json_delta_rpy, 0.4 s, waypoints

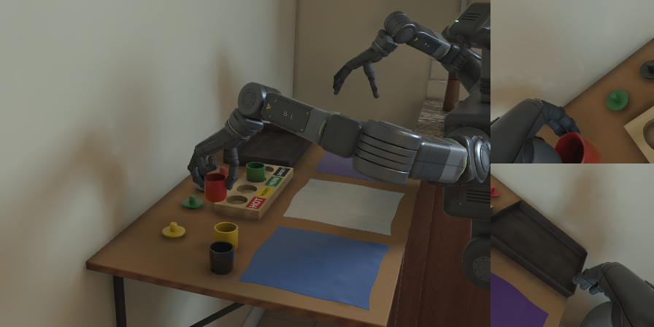R 454 -194 1084, 0 0 -100, 97 22 0, 96, tips 15 -12 123, 21 106 124, 4 106 125, -13 107 122, -28 104 102. L 499 463 1015, 0 0 -100, -97 -22 0, 43, tips 15 -16 124, 23 -74 125, 6 -74 125, -10 -43 56, -22 -42 51. Base. Camera -210 1457 1531, 50 -79 -36, -84 -54 1

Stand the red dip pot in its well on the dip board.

{"right": {"position": {"x": 0.3, "y": -0.8, "z": -0.4}}, "left": {"position": {"x": 15.2, "y": -101.2, "z": -10.5}, "rotation": {"roll": -0.2, "pitch": 0.0, "yaw": -0.1}, "grip": 0.29, "thumb": {"thumb_x": 1.0, "thumb_y": -13.8, "thumb_z": -2.6}, "index": {"index_x": -0.7, "index_y": 7.1, "index_z": -1.1}, "middle": {"middle_x": 0.7, "middle_y": 8.2, "middle_z": -2.0}, "ring": {"ring_x": -0.1, "ring_y": -0.3, "ring_z": -0.2}, "little": {"little_x": 0.7, "little_y": 0.8, "little_z": 0.5}}}
